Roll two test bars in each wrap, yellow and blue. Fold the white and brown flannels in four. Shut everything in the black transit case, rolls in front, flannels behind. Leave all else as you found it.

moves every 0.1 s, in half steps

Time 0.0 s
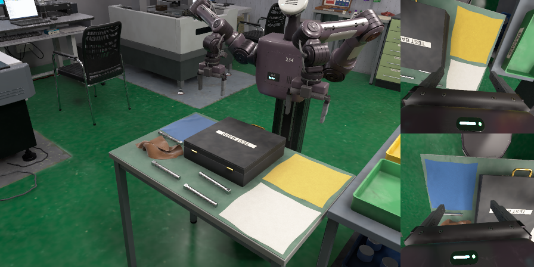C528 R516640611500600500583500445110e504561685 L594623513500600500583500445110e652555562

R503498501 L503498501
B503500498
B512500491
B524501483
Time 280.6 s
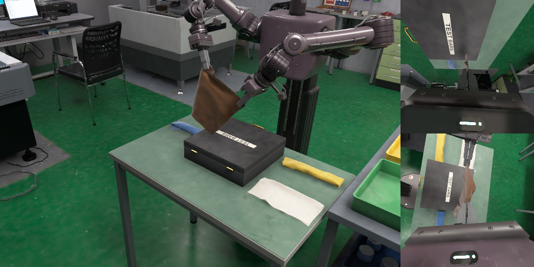C528 R511598563524588460452475416003e506536670 L541622537454583531435492424002e649554534

R501512496492510496500 L513476481479494488500
R501510496492510496500 L510476484479494488500
R503512495492508496500 L510474484477496486500
R500512494492508494500 L510470484477496486500
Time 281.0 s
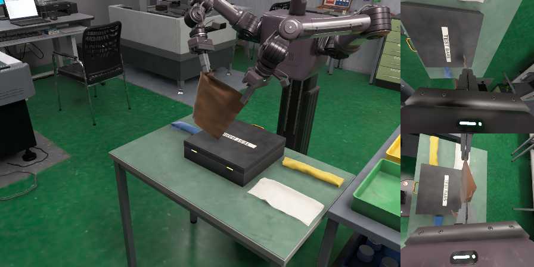C528 R511601561524585453445472421003e503540673 L543617533461591515437486424002e646546538

R501512496492508494500 L508470487477496486500
R501510496492508496500 L508470487477496488500
R501510496494508496500 L508470487479496488500
R503510495494506496500 L508470487480496490500
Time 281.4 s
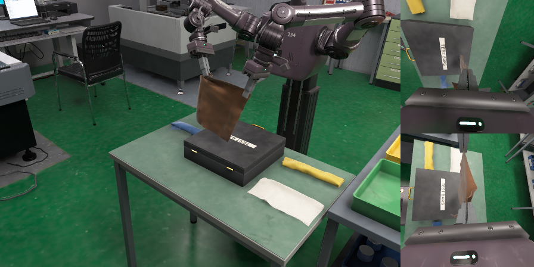C528 R510604560524581447440470426003e500543675 L545611529470595498438479425002e641538543

R501508496495506497500 L507476489482498491500e475472527
R501508497495506497500 L506480492485498492500
R502506499 L504484494490498495500
L505488496493500498500
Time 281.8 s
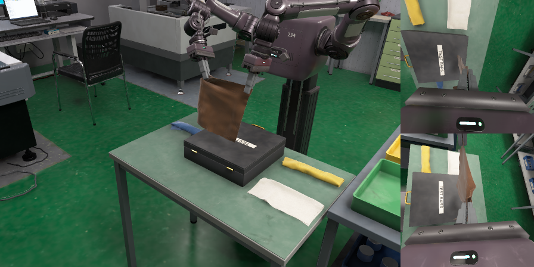C528 R510606559524579444437469429003e499546676 L545606527476596488437475426002e637533548

R503500501500502500500
R503500501
hold
hold
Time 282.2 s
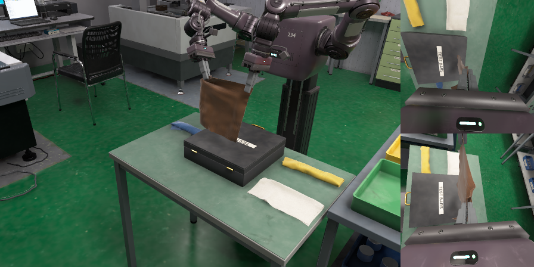C528 R511606559524579443436469430003e499546676 L546606527476596486437474427002e638532548

hold
hold
hold
hold
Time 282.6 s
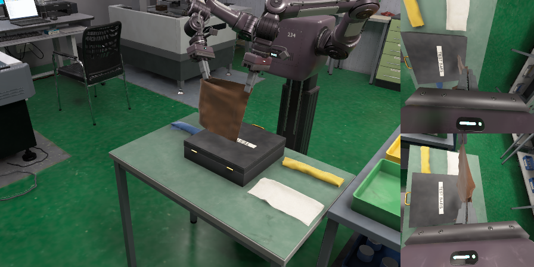C528 R511606559524579443436469430003e499546676 L546606527476596486437474427002e638532548

hold
hold
hold
hold
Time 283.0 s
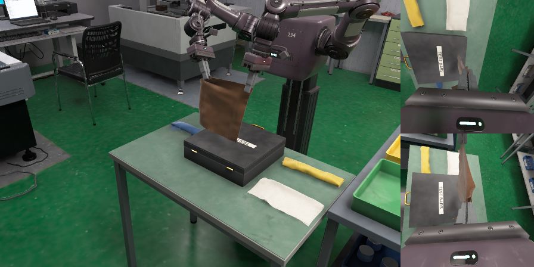C528 R511606559524579443436469430003e499546676 L546606527476596486437474427002e638532548

hold
hold
hold
hold
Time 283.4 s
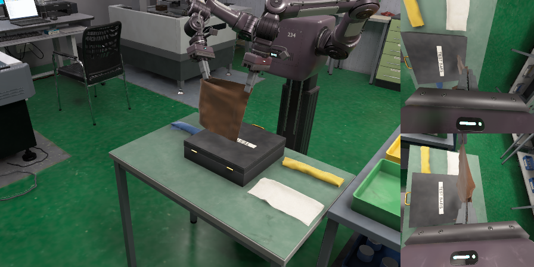C528 R511606559524579443436469430003e499546676 L546606527476596486437474427002e638532548

hold
hold
hold
hold
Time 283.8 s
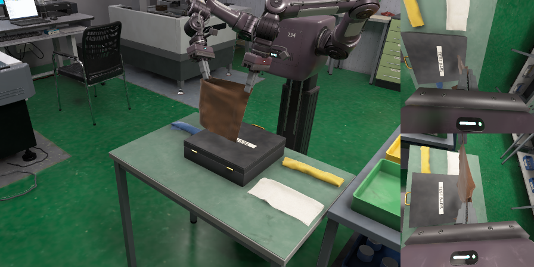C528 R511606559524579443436469430003e499546676 L546606527476596486437474427002e638532548

hold
hold
hold
hold
R498498501500500500500 L501500497
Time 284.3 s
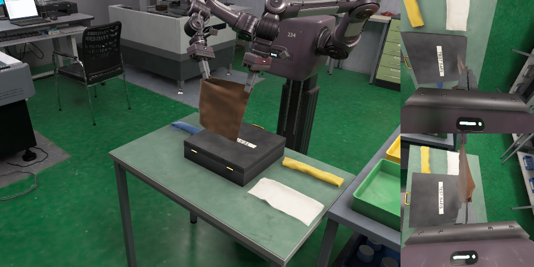C528 R511606559524579443436469430003e499546676 L546606527476596486437474427002e638532548

R495498497499500498500 L499500496
R494500494499500496500 L496500493497500499500
R491502490498498494500 L492502488
R487500487498498492500 L489502485497498499500
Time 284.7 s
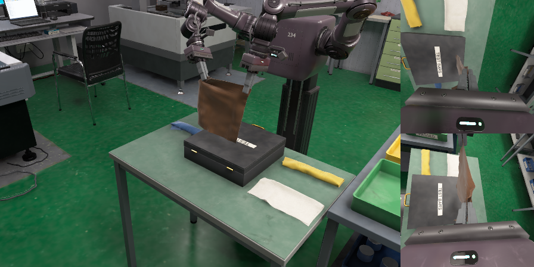C528 R509606556528577442436471429003e498547675 L544606525477596485437474427002e635533548

R484500484497498490500 L486502482
R481502481495498491500 L485502480496500501500
R480500477494498489500 L484502478494500502500
R479500475494498487500 L481502475494500500500
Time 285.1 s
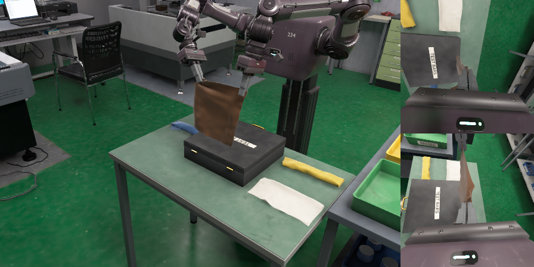C528 R505607552534573441435473429003e497551671 L540607521477596483437472427002e631534549

R479502475494498487500 L479500473
R477502476494496487500 L479502473496500499500
R477502474493496485500 L479502473494500500500
R479500473493498485500 L479500473494500502500e466520500
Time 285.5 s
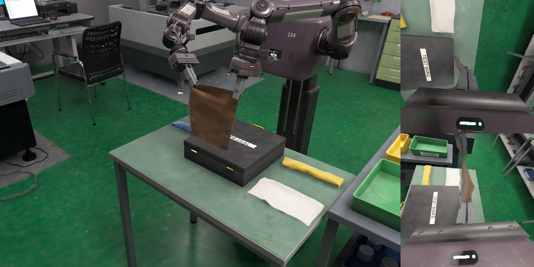C528 R499608545545565438434477428003e496556666 L534607514477595480437470429002e624535550

R479500475494498487500 L481502475494500502500e466522498
R480500477494496489500 L482502476
R483500478494496489500 L483500478496500499500
R483500480494498489500 L485500480494498500500
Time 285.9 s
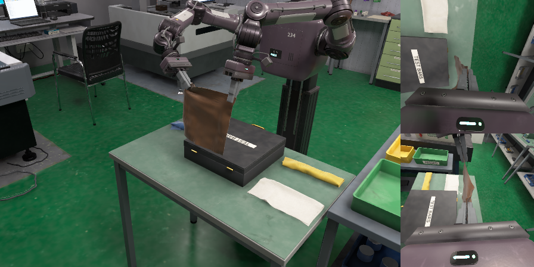C528 R494608540552558437434480427003e496561659 L529608508477595477437468429002e618538551

R484500482494498489500 L486500482
R489500485495498491500 L489500485496500501500e471522501
R492500488496498495500 L491500486e475524500
R496498493499498496500 L497500490e479518500
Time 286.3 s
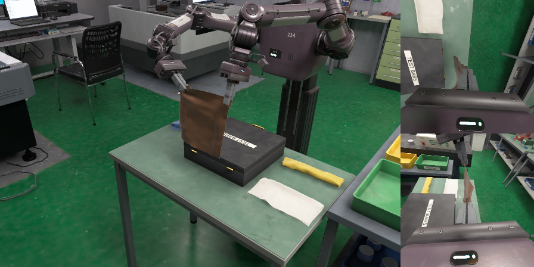C528 R491609536556553436434482427003e496565654 L526608505477594475437466430002e613541551

R499498496 L501498496
R502498499499500498500
hold
hold
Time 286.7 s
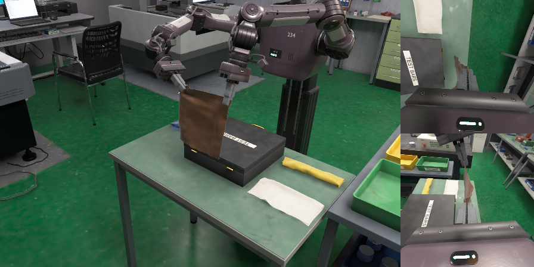C528 R491609536557552436434483427003e496566652 L526608504477594475437466430002e613542551

hold
hold
hold
L504500501
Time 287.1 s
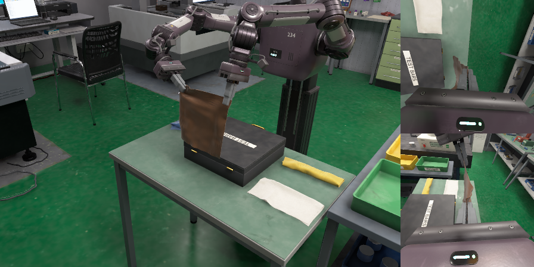C528 R491609536557552436434483427003e496566652 L526608504477594475437466430002e612542551

R506496500 L506500500
hold
hold
R503498503
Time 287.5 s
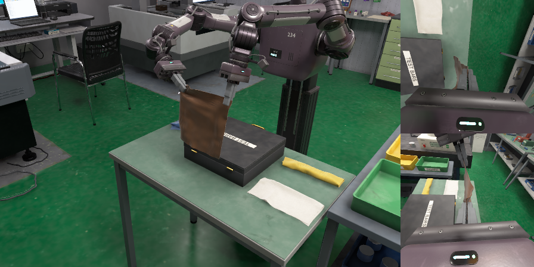C528 R491608536557552436434483427003e497566652 L526608504477594475437466430002e613542551

hold
hold
hold
hold
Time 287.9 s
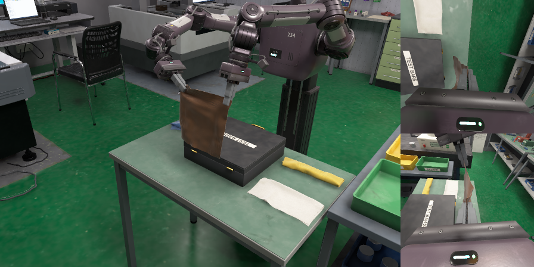C528 R491608536557552436434483427003e496565652 L526608504477594475437466430002e613542551

hold
hold
hold
hold
hold
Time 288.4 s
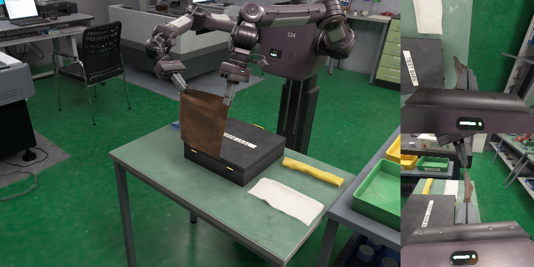C528 R491608536557552436434483427003e496565652 L526608504477594475437466430002e613542551

R504508499 L504508499
R505518496 L505518496
R505526496 L506526494498500501500
R507528496 L506530494
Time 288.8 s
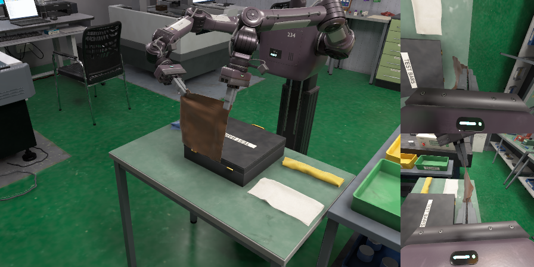C528 R491613535557552437434483427003e497567651 L527613503477594475437466430002e613544550

R507532496499500503500 L509532495
R507532496 L509532495
R505534496499502503500 L507534496
R505534496 L507536496499500503500
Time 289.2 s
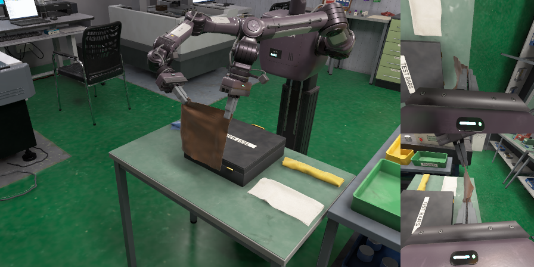C528 R492620533556552436434481427003e496571650 L527621502477594474437466430002e614547547

R504534499498500501500 L505534496
R504532501497500503500 L504532499498500501500
R506528504 L505530503498500501500
R507528508497500503500 L509528508497500503500
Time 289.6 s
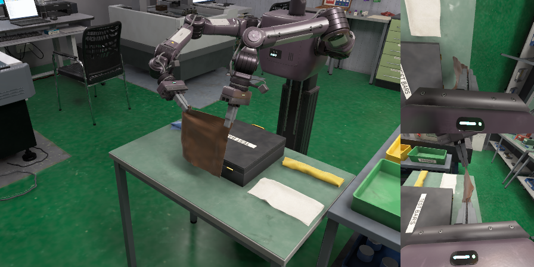C528 R493628533556552435435478427003e496574650 L528628501476593473437464431002e615550545

R510526511497500503500 L512526511
R513526513496500506500 L514528512497500503500
R516526516496500506500 L515528514e508506493
R516528518496502506500 L516526518497500503500
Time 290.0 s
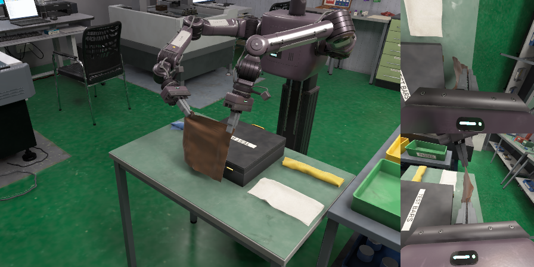C528 R495634536554552433436474428003e494576654 L530634504474592472438462431002e619551542

R517526520496502508500 L518524517
R517522520494500508500 L519524519497500503500
R516520518494500508500 L519522519497500503500
R519522519494500508500 L519522519497500503500
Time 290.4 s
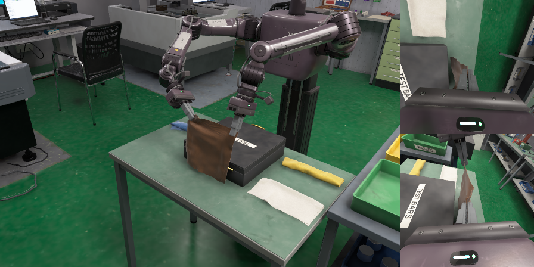C528 R498640540550552431437467430003e493578659 L534640508472591469439459432002e623552539

R519522521494502508500 L521520519495500504500
R520520523494502508500 L521520520495500504500
R521518525492500509500 L522518522495500504500
R523518524493500511500 L523518524495500504500e518522486
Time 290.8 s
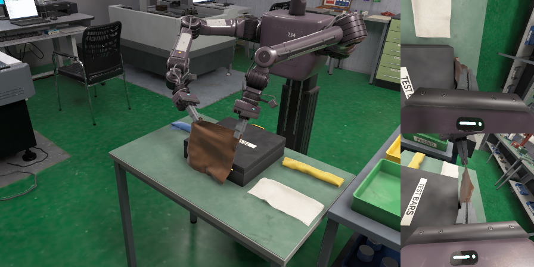C528 R503645544546551428439459432003e491579665 L538644513470589466440454434002e628553537

R523518524493502511500 L524518524495500504500
R523516524493502511500 L524520524497500503500
R523516526494502508500 L523518524497500503500
R523516526494502508500 L525518526495498504500
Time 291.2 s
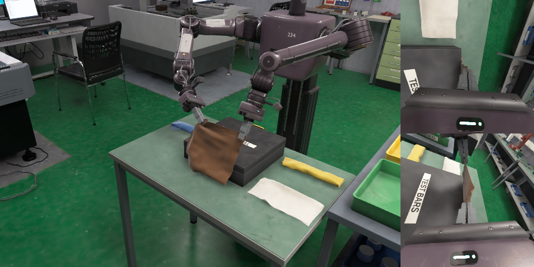C528 R507649550542551425441452435003e490579672 L543649518467587464442451435002e632556535

R524518528493502511500 L526518527495500504500
R526520529493502511500 L528520527497500503500
R529522531493502511500 L530522528496500506500
R529522533493502511500 L531522532496500506500
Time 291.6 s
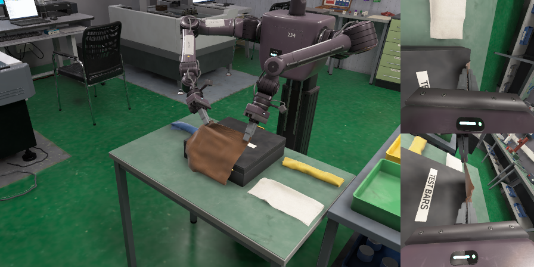C528 R513653556536550421444444439003e490581678 L548654524464585461443447437002e636558533

R530522534493502511500 L532522534495500504500
R530522534493502511500 L532522534495500504500e499506498
R529520533495502510500 L529522533e501506497
R529520531494502508500 L528520529497500503500e506520494
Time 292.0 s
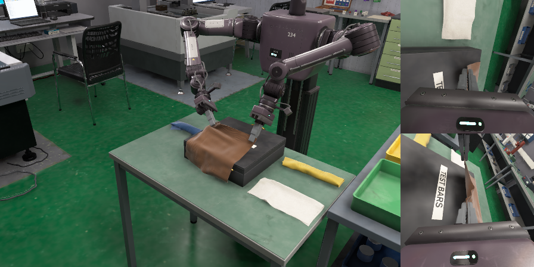C528 R519658563531549419448437442003e490583683 L555658531462583458445444439002e638560533

R525516526494502508500 L527518525497498503500e511530490
R522514522496502508500 L521514520497500503500e504528492
R514510518 L516508516496500501500
R510504511499500503500 L510504511
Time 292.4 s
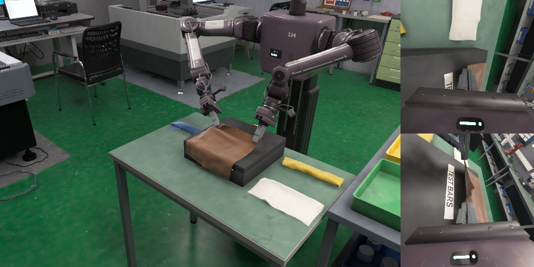C528 R523661567529548417450434444003e491585687 L559661535461581456446441440002e640564531

hold
hold
R501500502
hold
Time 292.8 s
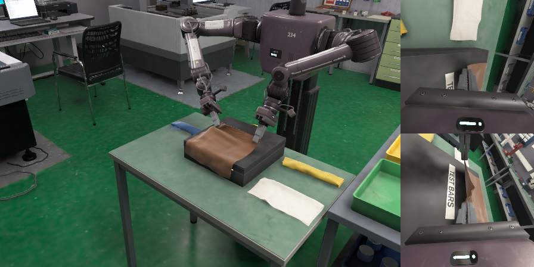C528 R523662567529548417450433444003e491585687 L559662536461581456446442440002e639565531

hold
hold
hold
hold
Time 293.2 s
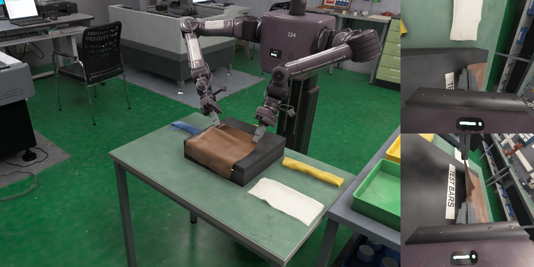C528 R523662567529548417450433444003e491585687 L559662536461581456446442440002e639564531

hold
hold
hold
hold
hold
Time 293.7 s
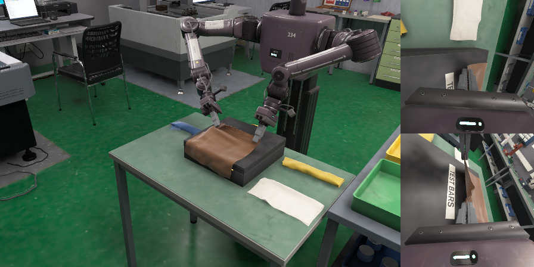C528 R523662567529548417450433444003e491585687 L559662536461581456446442440002e639564531

B493500500
B479500500
B463500500
B453501500
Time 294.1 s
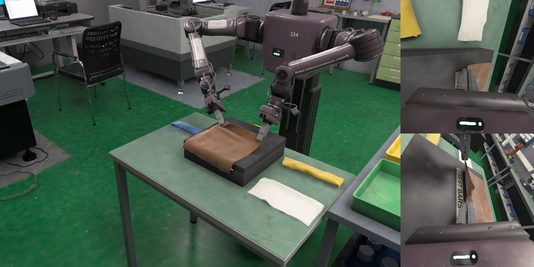C528 R530662575529548417450434444003e496585693 L565662543461581457445442440002e645564537

B450501500
B455501500
B467500500
B485500500
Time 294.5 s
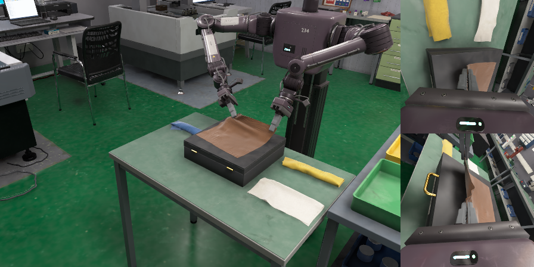C528 R543661589528548417450433445003e509586707 L579661558461581456446441440002e658565552

hold
hold
hold
hold
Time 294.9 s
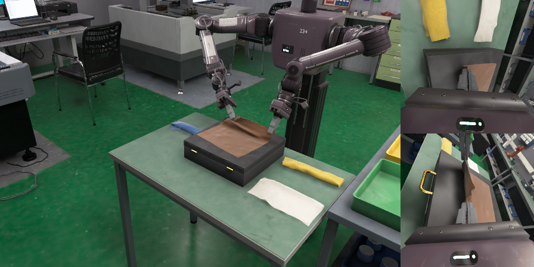C528 R542662587529548417450434444003e509586707 L577662555461581457445442440002e658565552

hold
hold
hold
hold
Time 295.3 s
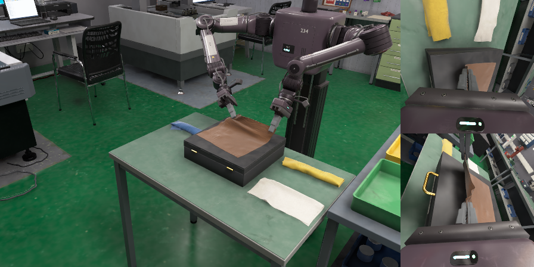C528 R542662588529548417450433445003e510585708 L578661557461581456446442440002e658564552

hold
R503498501 L503498501
hold
R506498504 L508498506
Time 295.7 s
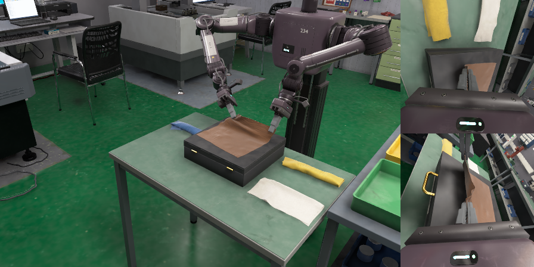C528 R543662588529548417450433445003e510585708 L578661557461581456446442440002e658564552

R511500507 L513502508499500503500
R514502510501502502500 L519504513497500503500
R516504512 L522504516495500504500
R518504511501502502500 L523504518496500506500
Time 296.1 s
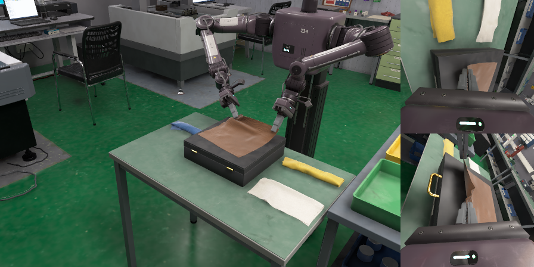C528 R545663590527548417450433445003e510586709 L581663560459579455447439441002e660565552

R519504513501502502500 L524506517496500506500
R519504513501502504500 L524506517495500504500e509520495
R518504511 L523504518e511524494
R516504512503502501500 L521506519497500503500e507522496
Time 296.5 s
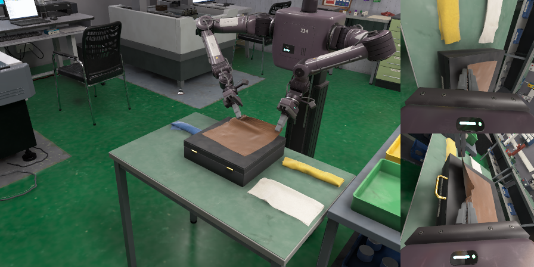C528 R549664592526550417450433445003e510587709 L586664563457577453448436443002e662569551

R516504512503502501500 L520506517
R516504512503502501500 L520508517496500501500
R517506513503502501500 L521508519
R515508514505504503500 L521510520499498503500
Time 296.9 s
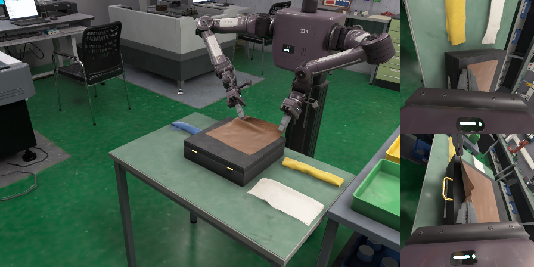C528 R552665595524552418450434444003e510587710 L590666567456576451449434444002e662572550

R514506512505504503500 L521508519
R514504512 L518508515498500501500
R512506511503502501500 L515508514498500501500
R509504510503504501500 L512504511
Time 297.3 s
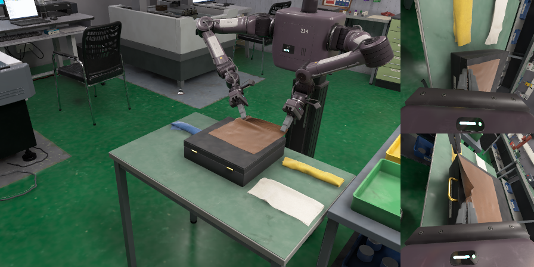C528 R555667597521554419449435443003e510588710 L594668570456575451450434444002e661574550

R506502506503502501500 L509502508498500501500
R503500503
L503500503
hold
hold
